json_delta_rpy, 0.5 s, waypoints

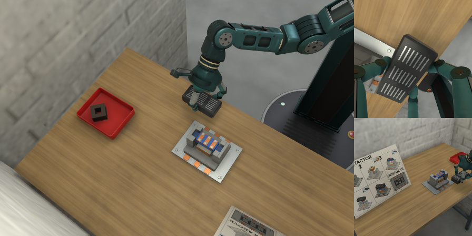R 462 -412 87, 1 -1 -100, -100 9 -1, 59, tips 0 -50 152, 27 16 150, -27 16 150. Base. Camera 966 -164 1047, -37 -27 -89, -50 86 -5

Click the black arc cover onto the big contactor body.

{"arm": {"position": {"x": 88.6, "y": 64.3, "z": 40.7}, "rotation": {"roll": 0.1, "pitch": -1.5, "yaw": 0.8}, "grip": 0.30, "thumb": {"thumb_x": 0.0, "thumb_y": 32.9, "thumb_z": -8.9}, "index": {"index_x": -11.0, "index_y": -22.0, "index_z": -8.0}, "middle": {"middle_x": 7.9, "middle_y": -18.0, "middle_z": -6.0}}}
